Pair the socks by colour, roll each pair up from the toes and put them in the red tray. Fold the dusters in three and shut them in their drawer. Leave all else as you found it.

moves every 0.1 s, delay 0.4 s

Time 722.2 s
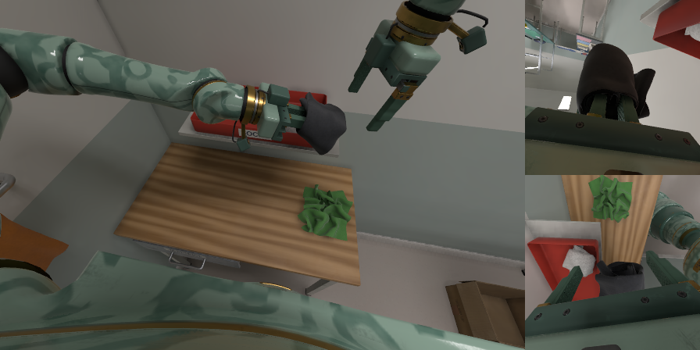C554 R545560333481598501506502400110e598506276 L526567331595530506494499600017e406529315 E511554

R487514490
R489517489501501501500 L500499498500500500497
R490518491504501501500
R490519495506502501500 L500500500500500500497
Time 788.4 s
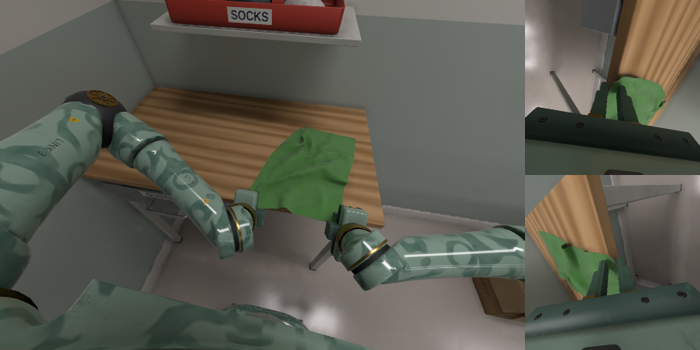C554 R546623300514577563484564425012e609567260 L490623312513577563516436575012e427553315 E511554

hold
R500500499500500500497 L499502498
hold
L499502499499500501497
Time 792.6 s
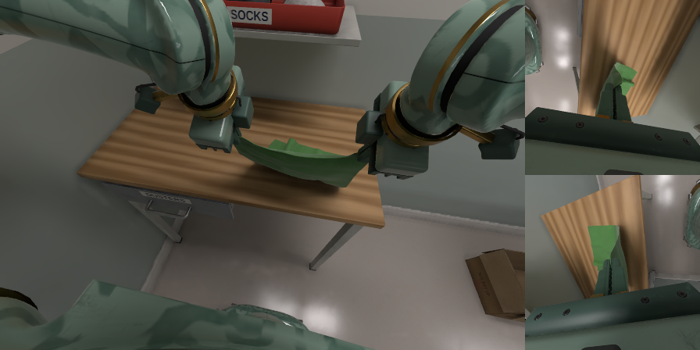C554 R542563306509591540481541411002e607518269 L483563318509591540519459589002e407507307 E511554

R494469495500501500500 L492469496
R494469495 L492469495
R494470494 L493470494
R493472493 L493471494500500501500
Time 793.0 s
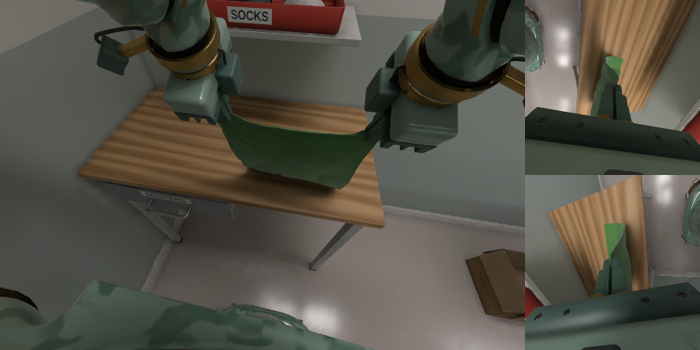C554 R539550305509591540481541411002e604508268 L480550318509591539519460590002e403500302 E511554

R494474492 L493473492
R494476490 L492476490
R494480488 L493480489
R495484488 L494484489
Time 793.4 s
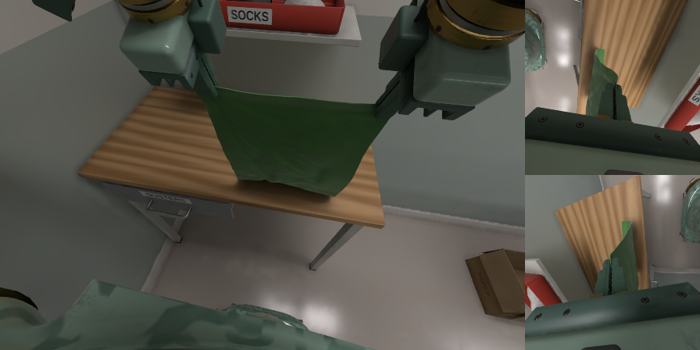C554 R536537302509591540480541411002e600498265 L477538316509591539519460590002e400494296 E511554

R496488491 L495488491
R497492494 L497491493
R499496496 L498495496
hold
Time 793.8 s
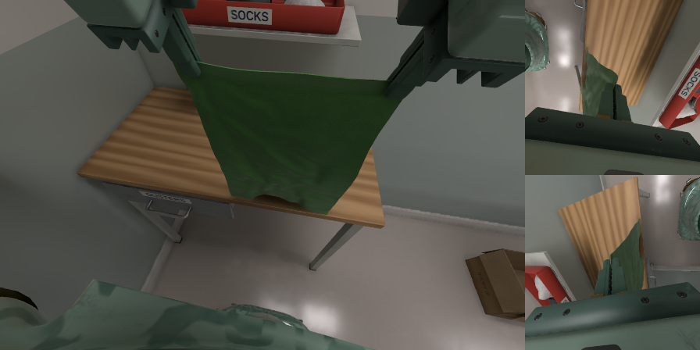C554 R534529298509591540480541411002e598491261 L474529311509591540519459589002e398490291 E511554

hold
hold
hold
hold
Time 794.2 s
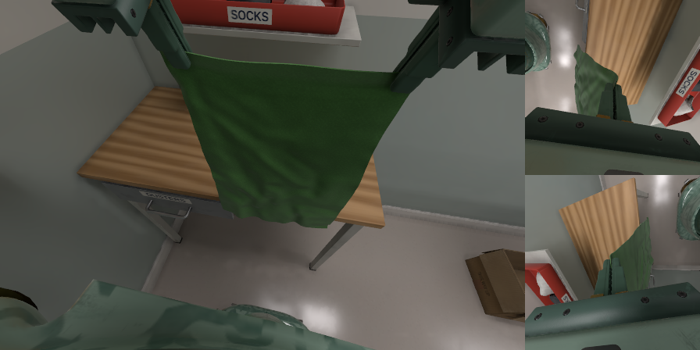C554 R533526296509591540480541411002e597489260 L473526309509591539519460590002e397489289 E511554

hold
hold
hold
hold
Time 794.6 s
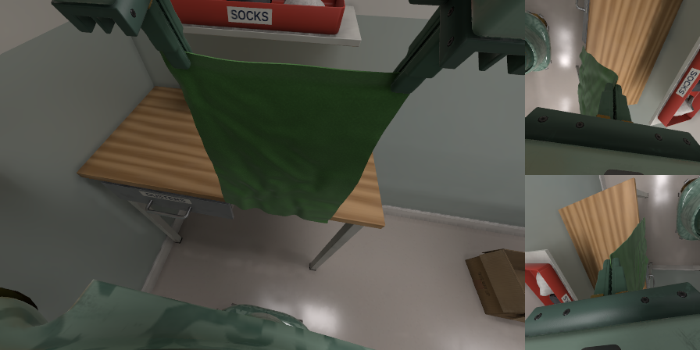C554 R533527296508591540480541411002e597489260 L473526309509592539519460590002e397489289 E511554

hold
hold
hold
hold
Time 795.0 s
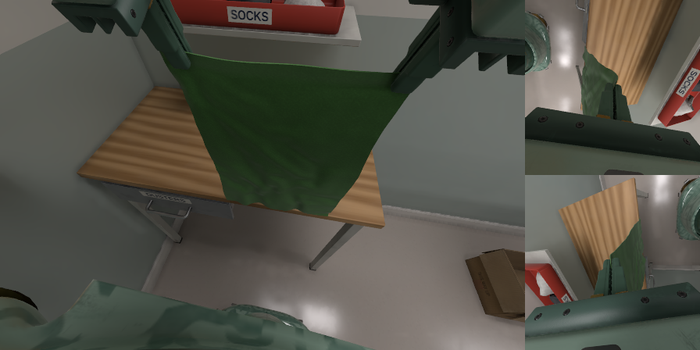C554 R533527296508591540480541411002e597489260 L473527309509592539519460590002e397489289 E511554

hold
hold
hold
hold
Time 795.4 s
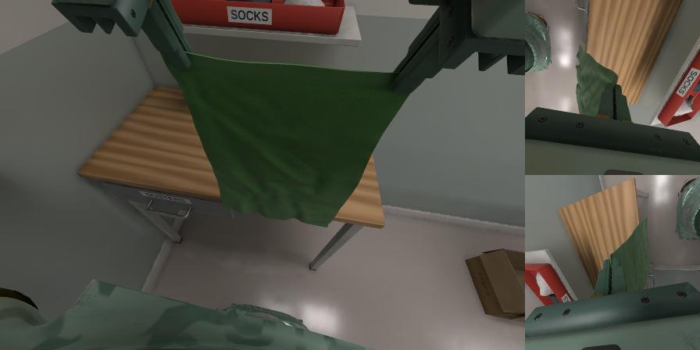C554 R533527296508591540480541411002e597489260 L473527309509592539519460590002e397489289 E511554

hold
hold
hold
hold
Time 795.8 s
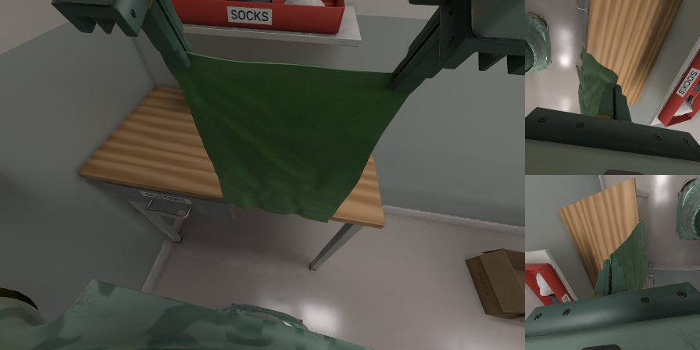C554 R533527296508591540480541411002e597489260 L473527309509592539519460590002e397489289 E511554

hold
hold
hold
hold
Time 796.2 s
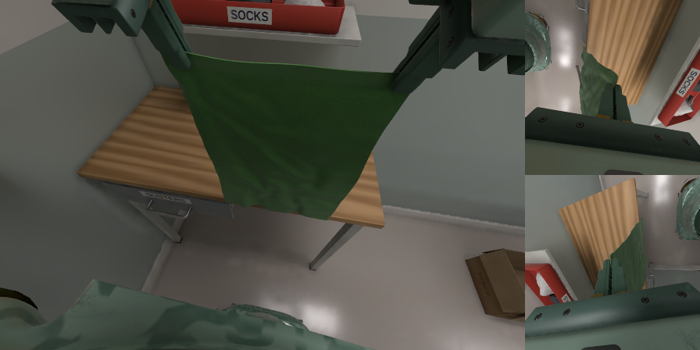C554 R533527296508591540480541411002e597489260 L473527309509592539519460590002e397489289 E511554

hold
hold
hold
hold
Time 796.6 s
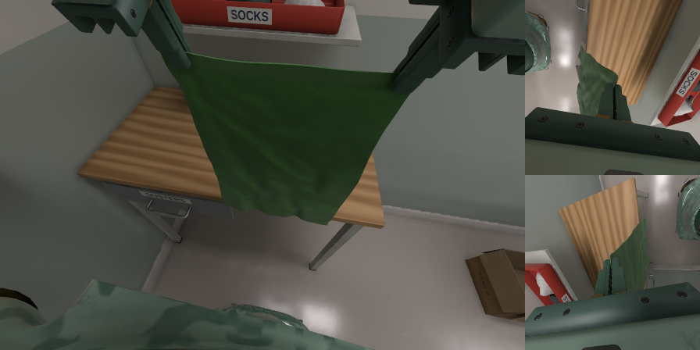C554 R533527296508591540480541411002e597489260 L473527309509592539519460590002e397489289 E511554

hold
hold
hold
hold
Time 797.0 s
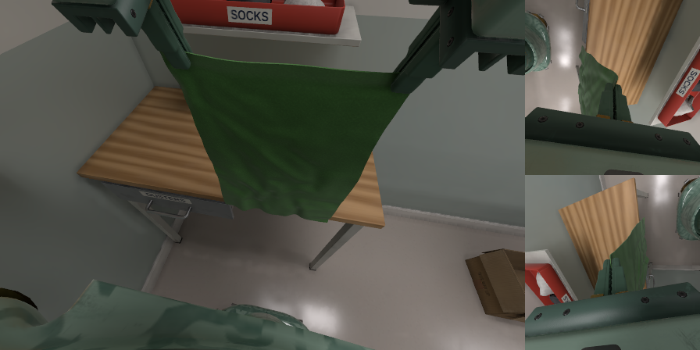C554 R533527296508591540480541411002e597489260 L473527309509592539519460590002e397489289 E511554

hold
R500502497 L499503497
R499506495 L499506494
R499509493499500500500 L499509492
R499512492498500500500e502507505 L499511492499500501500
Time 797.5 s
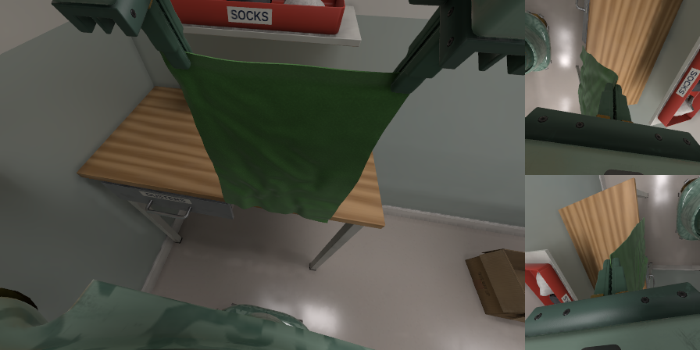C554 R533527296508591540480541411002e597489260 L473527309509592539519460590002e397489289 E511554

R499516494498500500500 L499515494498500501500
R499519497497500500500 L500519497497500501500
R500523500496500501500 L500523500496500501500
R501527503495500501500 L500527502495500501500
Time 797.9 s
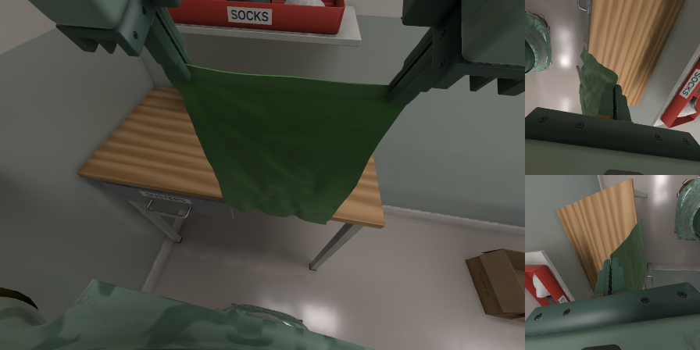C554 R533530294508592539480540410002e598491261 L473530307508592539519460590002e397489290 E511554

R502529506495500501500 L501529505495500500500
R501530507496500501500 L501530507496500500500
R502530510 L502530510
R503528513501500500500 L503529513
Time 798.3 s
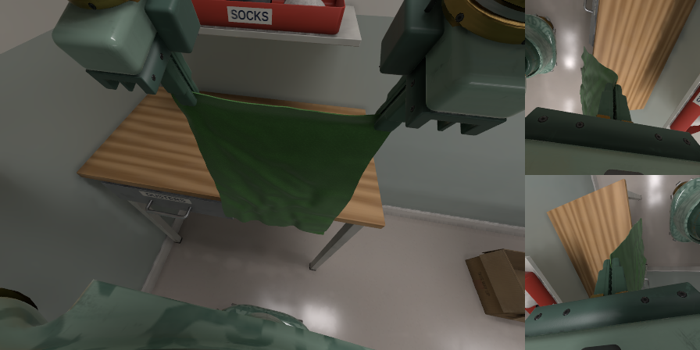C554 R533540294508594534480535408002e599496265 L473540307507594534520465592002e397493293 E511554

R504527517 L504528517501501500500
R504527519e503529511 L504527519e501512508
R504526521501499500500 L504526521502500499500e502525513
R504525521502499500500 L504525522
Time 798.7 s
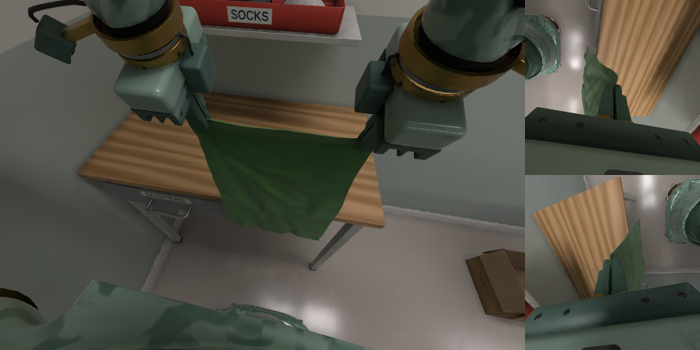C554 R534553298507595531479532407002e600505270 L474553311506595531520469593002e398501299 E511554

R504526521503500499500 L504526522503500499500
R504526520504500499500 L504526521504500499500
R503526520506500499500 L504526520506500499500
R504526521507500499500 L504526521507500499500
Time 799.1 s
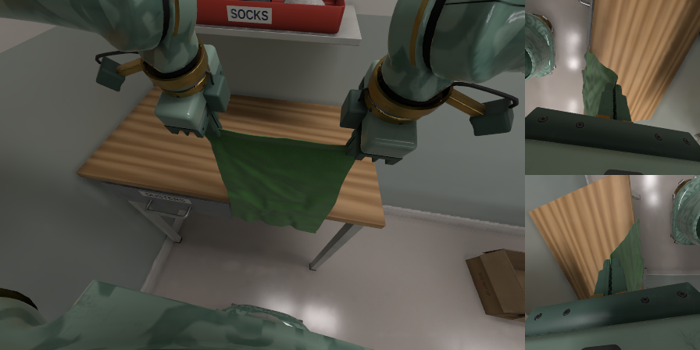C554 R535564307507595532480533408002e601517273 L475564320507594532520467592002e399510304 E511554

R504526521508500499500 L504526521508500499500
R504526520508500499500 L505526521508500498500
R504526521508499499500 L505526521508500498500
R504525522508499499500 L505525522508500498500
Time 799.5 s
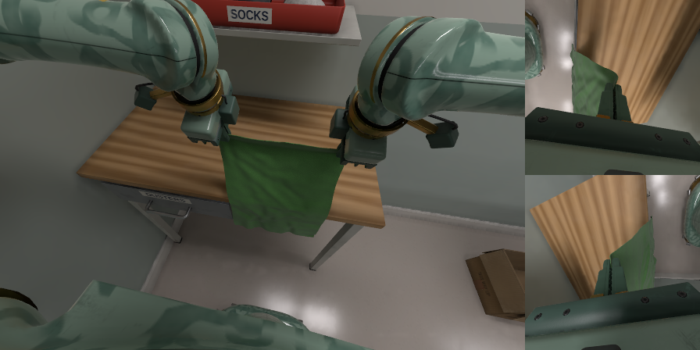C554 R537575316509592538480539410002e601528276 L477575329508592539520461590002e401520308 E511554

R504523523508500499500e499529498 L505523523508500498500
R504521523508500499500 L505522523508500498500
R504519524508500499500 L505520525508500498500
R504518526508500498500 L505518526508500498500
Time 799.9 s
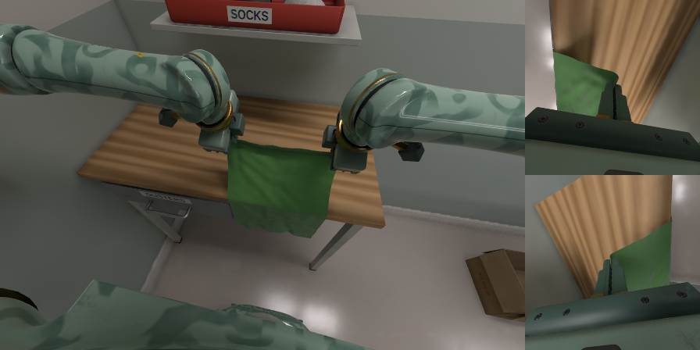C554 R540587325511587548482549415002e601540276 L479587338510587548519451585002e402529310 E511554

R505517528509500498500 L506517528508500498500
R505516529509499499500 L506516529508500498500
R506514530509499499500 L506514531508500498500
R506512531508500499500 L507512532509501498500
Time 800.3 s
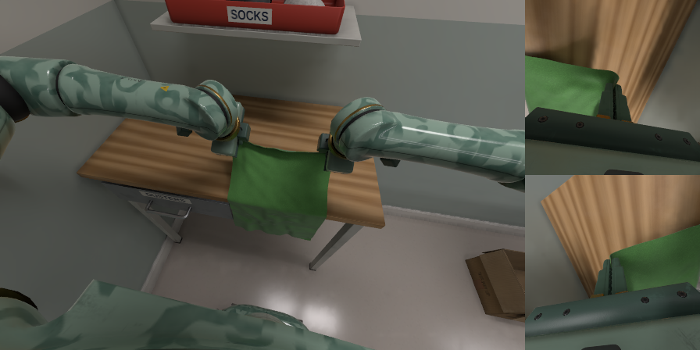C554 R542596335513582556483558420002e600550275 L482596348512581557517442580002e404538311 E511554

R506510532508500499500 L507510533509501498500
R506507532508499499500 L507507532508500498500
R505505530507499499500 L506504530507500498500e511506503
R505503528505500499500 L506502528505500499500e512502504
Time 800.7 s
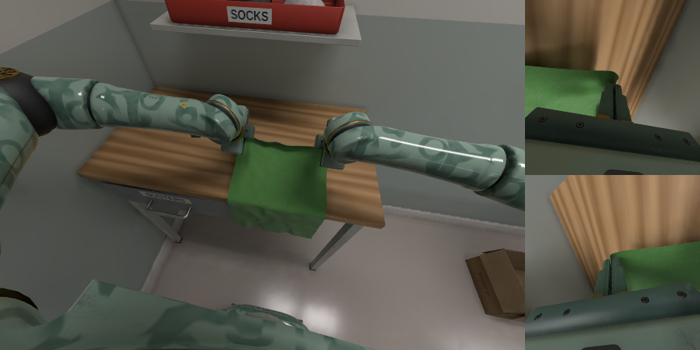C554 R545603348515575565484567427002e597556276 L484603361514575565516433573002e408545312 E511554

R505501525504500499500 L505502525504500499500e511502503
R505500523504500499500 L505501522503500499500
R504499520 L504500519503500499500
R502499516503500500500 L503499516503500499500
